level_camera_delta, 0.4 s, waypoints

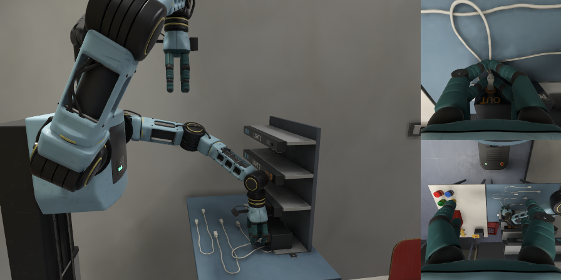R -84 -11 683, 0 100 0, -14 0 99, 112, tips 19 -66 131, 19 66 131, -19 66 131, -19 -66 131. L 171 526 864, 5 100 0, -11 0 99, 0, tips 19 3 131, 19 -7 132, -19 -12 131, -19 11 130. Base. Camera 564, 0 18 98, 100 0 0

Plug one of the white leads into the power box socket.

R502500500 L512499503500500499500t500478487i500534477m500530482r500471483 B500500500
